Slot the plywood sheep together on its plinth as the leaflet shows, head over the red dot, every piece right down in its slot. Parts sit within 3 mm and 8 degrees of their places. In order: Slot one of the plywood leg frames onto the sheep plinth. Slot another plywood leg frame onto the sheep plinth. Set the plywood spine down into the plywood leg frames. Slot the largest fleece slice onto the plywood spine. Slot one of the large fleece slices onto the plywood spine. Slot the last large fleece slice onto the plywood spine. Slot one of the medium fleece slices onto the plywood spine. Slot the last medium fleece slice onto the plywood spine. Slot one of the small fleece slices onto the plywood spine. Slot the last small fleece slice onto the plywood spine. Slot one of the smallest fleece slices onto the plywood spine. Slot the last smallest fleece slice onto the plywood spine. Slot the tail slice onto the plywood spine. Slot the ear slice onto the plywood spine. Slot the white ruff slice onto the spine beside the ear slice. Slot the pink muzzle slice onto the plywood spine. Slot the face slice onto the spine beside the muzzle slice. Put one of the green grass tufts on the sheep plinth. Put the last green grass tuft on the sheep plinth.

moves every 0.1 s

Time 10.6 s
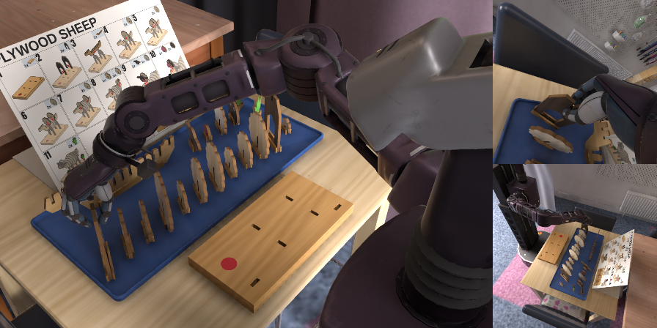C540 R436649390500600500407500464010t517530604i518549604m504557605r492534555l482533550e521588408

Rt501507498i500495498
Rt501507498i500495498
hold
hold
Rt501507498
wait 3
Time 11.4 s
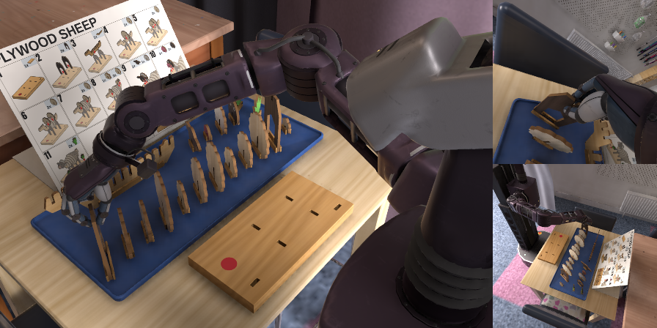C540 R436649390500600500407500464006t518534604i519548604m503556605r492534555l482533550e521588408

hold
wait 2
R501488499e501491499
R501475499e502484498
R501461498
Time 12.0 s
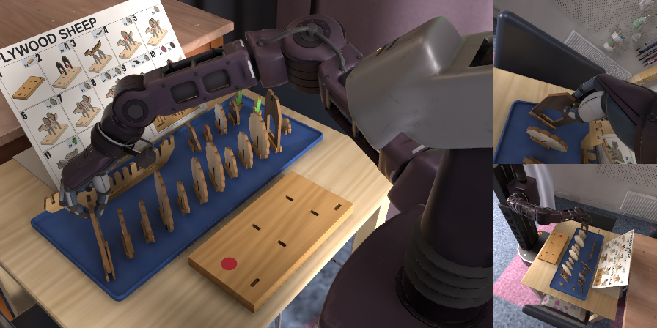C540 R436642390500600500407500464006t518534604i519548604m503556605r492534555l482533550e521584408

R503454499500499500500
R512452502499497501500
R524457504498496502500
R538472507497494504500e541493515
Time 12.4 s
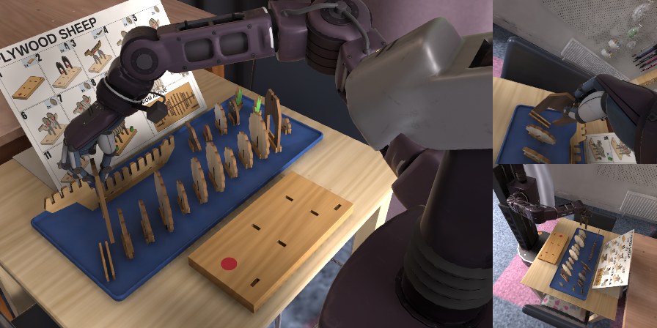C540 R443624392498600498408497460006t518534604i519548604m503556605r492534555l482533550e528578409

R548486509496491505500e551502518
R553496510496490506500
R554500510496490506500
R554502510496490505500
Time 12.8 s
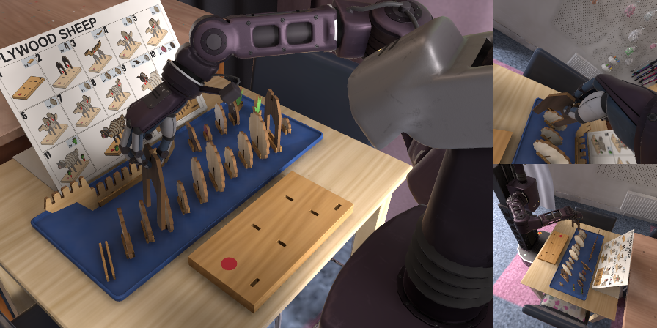C540 R465622396489599492415487449006t518534604i519548604m503556605r492534555l482533550e551581416

R553502510495490505500
R553502510495490505500
R554502511495489505500e550519497
R554502511495489506500e550516492
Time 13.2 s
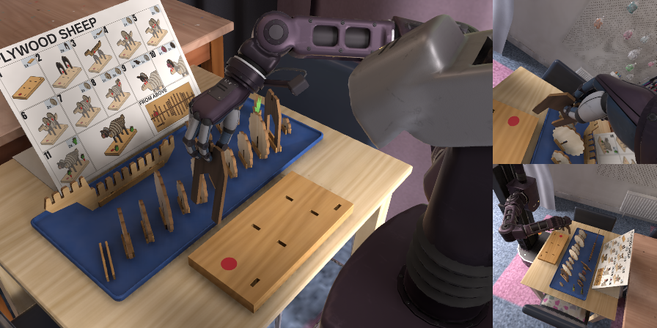C540 R487622401483597484425476438006t518534604i519548604m503556605r492534555l482533550e572590417

R553503510496490506500
R551509510496490505500
R548517509496491504500
R534531507497494503500
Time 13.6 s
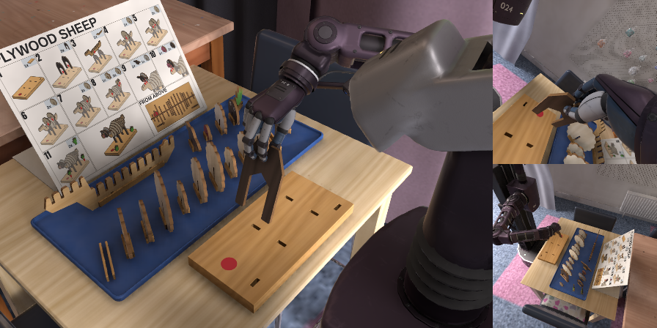C540 R507627405477594476436467431006t518534604i519548604m503556605r492534555l482533550e590597412

R521540504498496501500
R509538502499498500500
R503529500
R500516499
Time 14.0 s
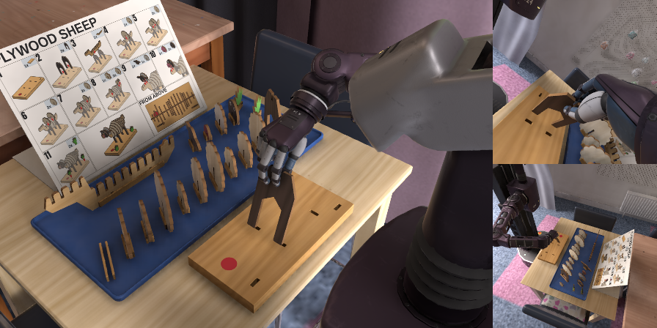C540 R511641406477594474438465430006t518534604i519548604m503556605r492534555l482533550e593601411

hold
hold
hold
hold
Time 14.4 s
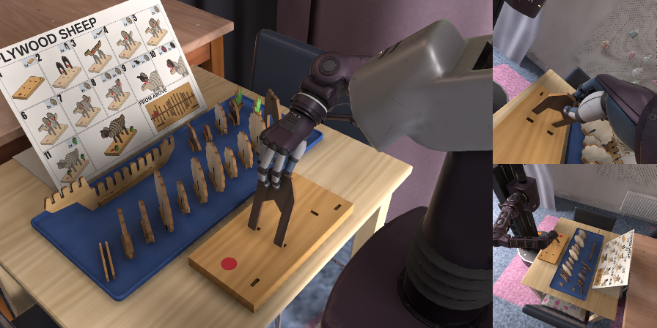C540 R511642406477594474438466430006t518534604i519548604m503556605r492534555l482533550e593601411

hold
hold
R499500500
hold
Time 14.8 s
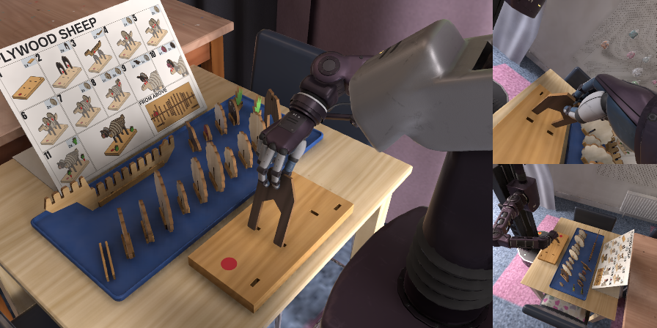C540 R510642406477594474438466430006t518534604i519548604m503556605r492534555l482533550e593601411

hold
hold
R501502501500499501500
R502505504499499502500
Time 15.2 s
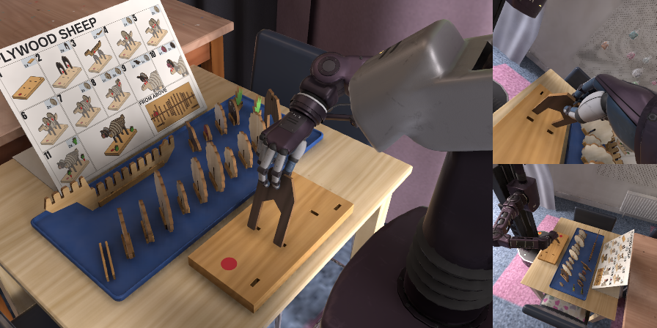C540 R511643406477594474438465429006t518534604i519548604m503556605r492534555l482533550e593601411

R502506505
R502505503
R503504502
R503502503
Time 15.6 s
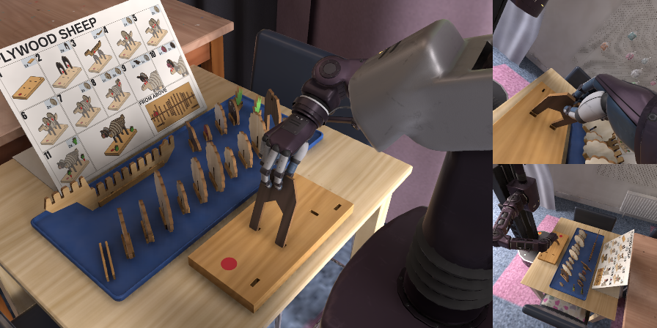C540 R512645408476593473439464430006t518534604i519548604m503556605r492534555l482533550e593602411

R503501503
R503501503
R503502504
R503502504
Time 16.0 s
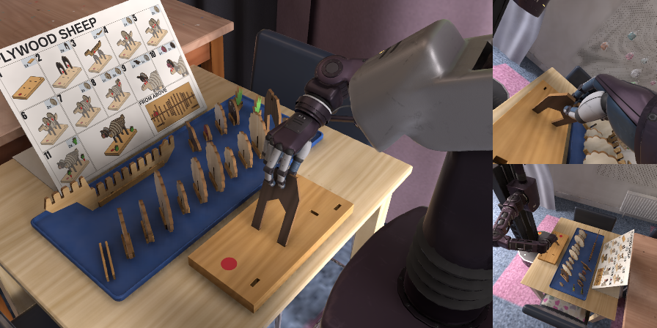C540 R513646410476593473439464430006t518534604i519548604m503556605r492534555l482533550e593602411

hold
hold
hold
R498498497504500497500
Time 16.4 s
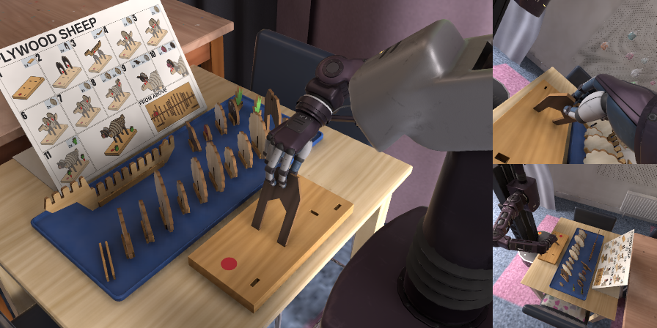C540 R514646410476594474439465429006t518534604i519548604m503556605r492534555l482533550e594602411

R497497495508500494500
R496496494509500493500
R495497493510500493500e496493502
R493497492510500492500e494493502
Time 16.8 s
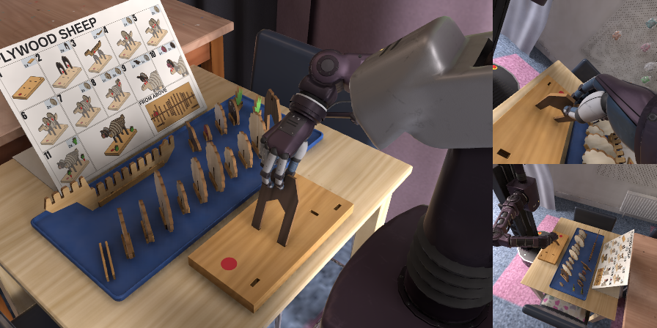C540 R512645409486598487436481426006t518534604i519548604m503556605r492534555l482533550e593600411

R491497490511500491500e491492503
R491498489509500492500
R491498489507500494500
R492501490505500496500
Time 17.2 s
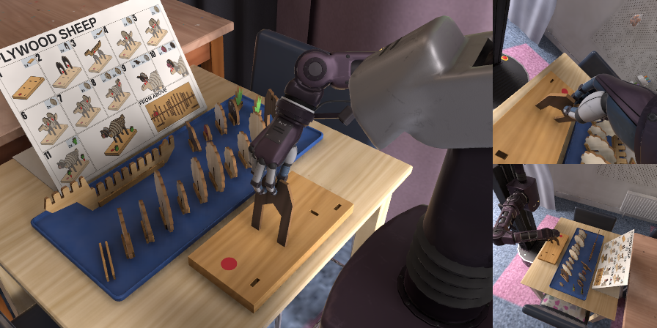C540 R509645404497600499435497424006t518534604i519548604m503556605r492534555l482533550e588598413

R492503491503500498500
R495506493500500500500
R497506496498500501500
R499504498
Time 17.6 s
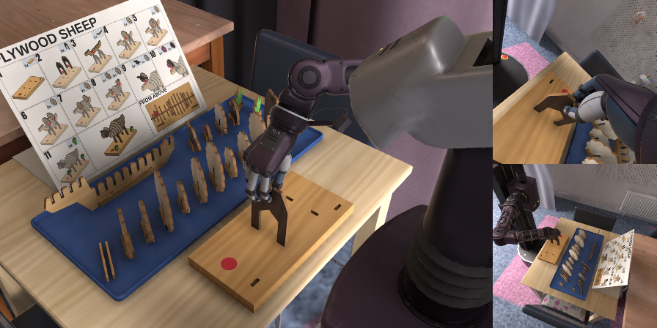C540 R507647403497600498435497424006t518534604i519548604m503556605r492534555l482533550e587598414

hold
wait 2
R499500499t503496500i499502500
Rt504496500
Ri499502500
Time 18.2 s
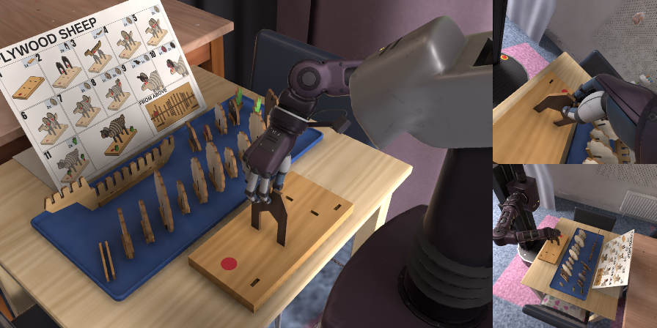C540 R507647403497600498435496424009t520531604i518550604m503556605r492534555l482533550e586598414

Rt502496500i500502500
Rt498497501i500502500
Rt497497501i500504501
Rt496498501i500504501
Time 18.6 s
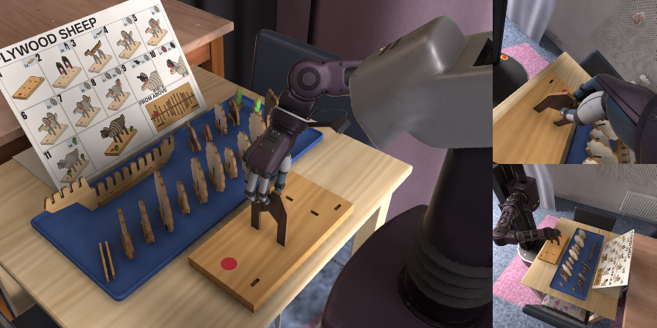C540 R507647403497600498435496424014t521527604i518552604m503556605r492534555l482533550e586598414

hold
Rt499499500
hold
hold
R500488499
